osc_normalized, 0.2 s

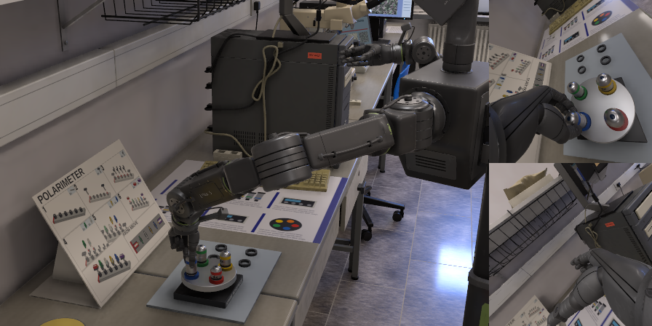R 443 -272 471, 48 86 -16, 87 -49 -6, 81, tips 13 -10 103, 18 89 104, 3 90 105, -11 90 102, -24 88 86. L 488 415 101, -14 14 -98, -73 65 19, 19, tips 13 -25 104, 20 -56 105, 5 -56 105, -9 -36 47, -18 -35 43. Base. Camera -403 1450 871, 54 -76 -36, -81 -58 0

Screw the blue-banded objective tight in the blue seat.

[0.000, 0.000, 0.000, 0.000, 0.000, 0.000, -1.00, 0.000, 0.000, 0.000, 0.000, 0.000, 0.000, 0.000, 0.000, 0.000, 0.000, 0.000, 0.000, 0.000, 0.000, 0.000, 0.000, -0.003, 0.000, 0.003, -0.004, -0.698, 0.89, 0.000, 0.000, 0.000, 0.000, 0.000, 0.000, 0.000, 0.000, 0.000, 0.000, 0.000, 0.000, 0.000, 0.000, 0.000, 0.000, 0.000, 0.000]
